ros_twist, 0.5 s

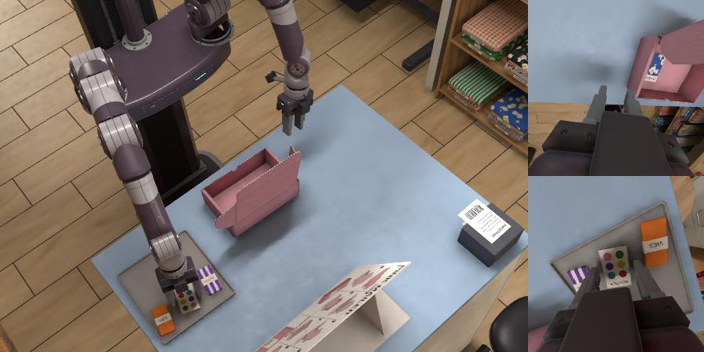R 585 -334 35, 15 -6 -99, -31 -95 1, 63. L 419 188 137, 9 -21 -97, 0 -98 21, 34. Base. Camera 1298 -513 1584, -46 31 -83, 63 77 -7

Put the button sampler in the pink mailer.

right_twist: {linear: {x: -0.001, y: 0.001, z: -0.022}, angular: {x: -0.01, y: 0.00, z: -0.01}}
right_gripper: {position: 0.063}
left_twist: {linear: {x: 0.000, y: 0.000, z: 0.000}, angular: {x: 0.00, y: 0.00, z: 0.00}}
left_gripper: {position: 0.034}
cmd_vel: {linear: {x: 0.000, y: 0.000}, angular: {z: 0.000}}
